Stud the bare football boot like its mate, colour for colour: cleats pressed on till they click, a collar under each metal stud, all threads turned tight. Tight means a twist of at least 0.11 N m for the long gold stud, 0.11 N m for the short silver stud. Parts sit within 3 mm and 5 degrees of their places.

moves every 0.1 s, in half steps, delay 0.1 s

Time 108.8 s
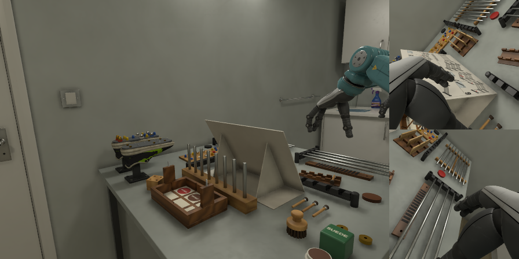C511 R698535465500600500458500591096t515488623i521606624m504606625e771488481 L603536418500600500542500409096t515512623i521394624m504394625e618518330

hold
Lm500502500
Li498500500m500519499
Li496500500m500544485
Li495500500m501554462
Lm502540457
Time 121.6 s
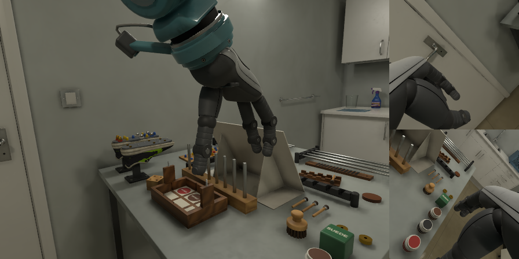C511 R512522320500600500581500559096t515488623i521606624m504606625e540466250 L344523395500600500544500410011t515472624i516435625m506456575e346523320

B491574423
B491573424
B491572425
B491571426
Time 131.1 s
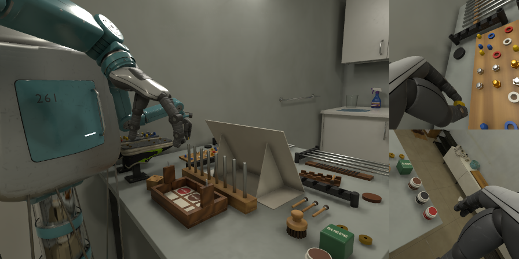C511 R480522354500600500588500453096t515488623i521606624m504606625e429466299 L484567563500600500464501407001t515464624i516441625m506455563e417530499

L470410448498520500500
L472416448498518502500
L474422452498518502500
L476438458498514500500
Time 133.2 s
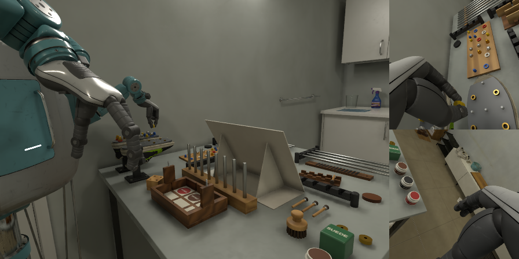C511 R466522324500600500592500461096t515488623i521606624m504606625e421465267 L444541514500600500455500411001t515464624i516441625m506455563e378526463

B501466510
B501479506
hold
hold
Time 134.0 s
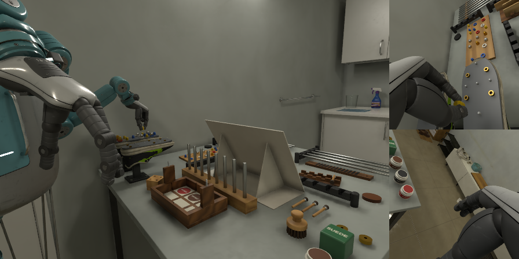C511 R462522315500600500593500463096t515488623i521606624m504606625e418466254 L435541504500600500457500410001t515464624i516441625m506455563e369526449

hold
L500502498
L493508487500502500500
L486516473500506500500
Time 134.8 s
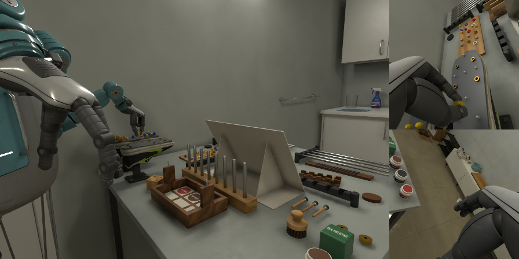C511 R462522314500600500593500463096t515488623i521606624m504606625e418466253 L431548496500600500451500413001t515464624i516441625m506455563e363528441

L500524498
hold
hold
hold
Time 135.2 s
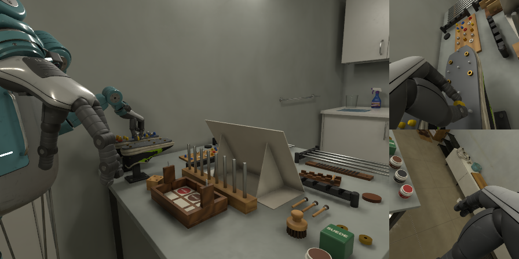C511 R462522314500600500593500463096t515488623i521606624m504606625e418466254 L431552495500600500450500413001t515464624i516441625m506455563e362529437

L500510496506500498500
L501520492512500495500
L501522492510500497500
L502516496
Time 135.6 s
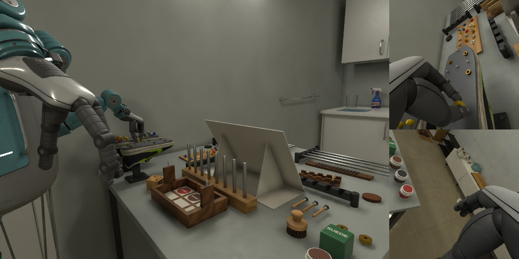C511 R462522314500600500593500463096t515488623i521606624m504606625e418466254 L431554495502600505450505413001t515464624i516441625m506455563e361531434

L500512500
L500510502
L500508500
L500506500
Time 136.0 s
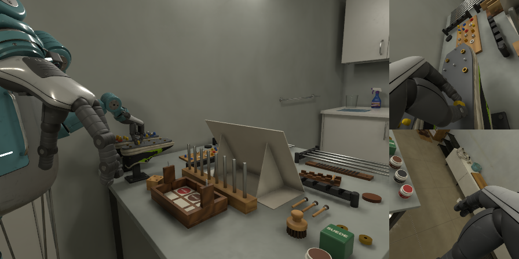C511 R462522314500600500593500463096t515488623i521606624m504606625e418466254 L431557495502600506450506413001t515464624i516441625m506455563e361532432

L500506500
Lt502490497i502510497
Lt501497499i501503499
L500502500t500501500i500499500
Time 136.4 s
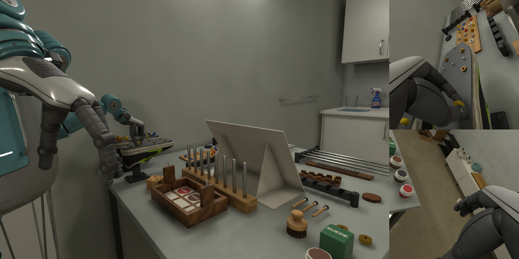C511 R462522314500600500593500463096t515488623i521606624m504606625e418466253 L431557495502600506450506413001t515464624i516441626m506455563e361532431

Lt500501500
Lt500502500i499499500
Lt500502500i499498500
Lt500504500i499496500
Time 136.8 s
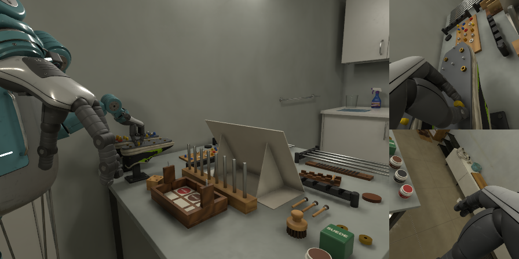C511 R462522314500600500593500463096t515488623i521606624m504606625e418466253 L431558495502600506450506413004t515466624i515439626m506455563e361532431

Li500497500m500500503
Lm500501506
Lm500501504
L500498500m500501506
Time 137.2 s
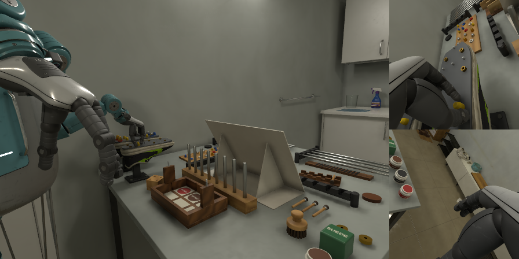C511 R462522314500600500593500463096t515488623i521606624m504606625e418466253 L431558495502600506450506413009t515470624i515436626m507456567e361532431

L500490500m500501505
L500480502m500500505
L503478510494500502500
L505478518488500503500
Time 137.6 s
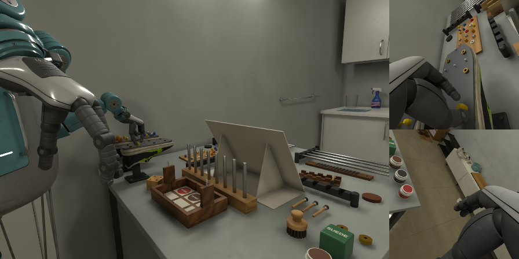C511 R462522314500600500593500463096t515488623i521606624m504606625e418466253 L431555495502600505450505413009t515470624i515436626m507457573e361532432

L508486523490500503500
L510492523m500500501
L507498515
hold
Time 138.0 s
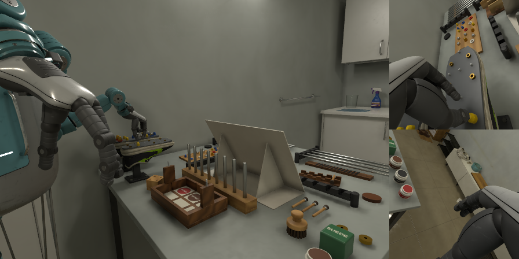C511 R462522314500600500593500463096t515488623i521606624m504606625e418466253 L433552499500600500450500413009t515470624i515436626m507456574e364529439

hold
hold
L498504500
L498510500
L498516500
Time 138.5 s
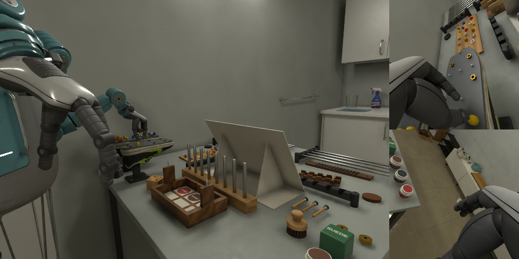C511 R462522314500600500593500463096t515488623i521606624m504606625e418466253 L433553499500600500450500413009t515470624i515436626m507456574e364529440

L498518500
L496524502
L496530502
L494534502t499502501
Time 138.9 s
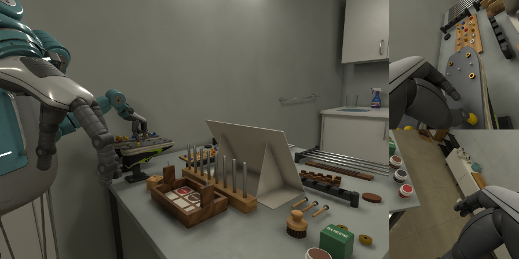C511 R462522314500600500593500463096t515488623i521606624m504606625e418465253 L433554499501600500450501413008t516469624i515436626m507456574e364530439

L494536504
L496538504t499503501
Lt498504501
L496536504
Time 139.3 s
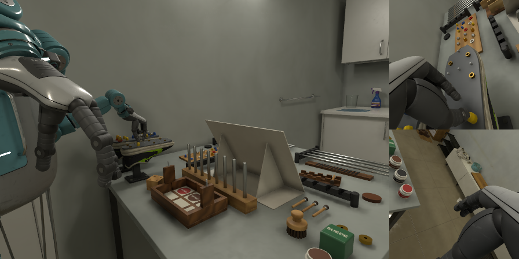C511 R462522314500600500593500463096t515488623i521606624m504606625e418466253 L433554499501600500450500413007t516468623i515436626m507456574e364530439

Lt498504502
Lt497504502
L496528502t497505502
L500514500
L502502500t497505502
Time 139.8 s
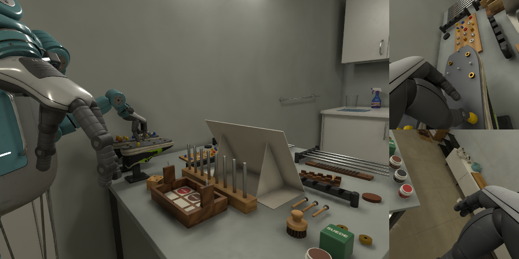C511 R462522314500600500593500463096t515488623i521606624m504606625e418466253 L433554499500600499450500413008t516469624i515436626m507456574e364530439

L502492500t497505502
L496480500502496500500t498507501i500499500
L492468503502490500500t500503500
L491466509500482500500t502499499
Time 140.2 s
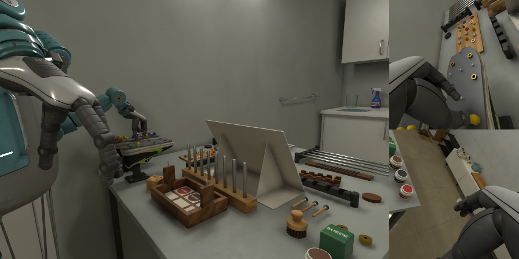C511 R462522314500600500593500463096t515488623i521606624m504606625e418466254 L433552500500600500452500412014t513475626i515435626m507456574e365530440

L489472513500474500500t502497499
L487476513500468500500
L487478511500466500500
L487476511500468500500
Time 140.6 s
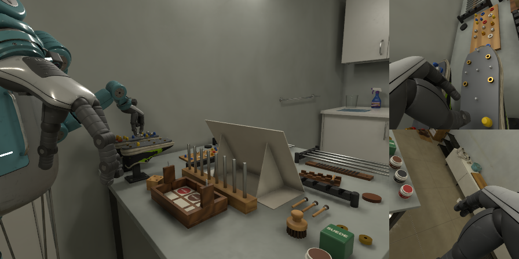C511 R462522314500600500593500463096t515488623i521606624m504606625e418465253 L430546502500600499470500405012t515473625i515435626m507456574e367529443

L485478513500468500500
L483478515500468502500
L483480515500472502500
L487486513500480500500
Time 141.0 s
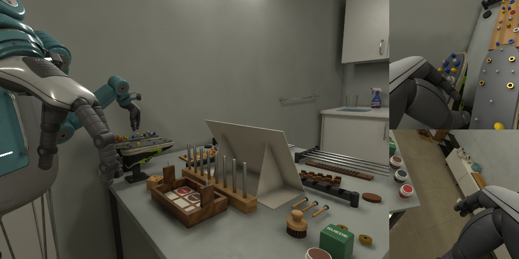C511 R462522314500600500593500463096t515488623i521606624m504606625e418465253 L427541505500600500493500400012t515473625i515435626m507456574e371529446

L493494507
hold
hold
B500501500
B500507498
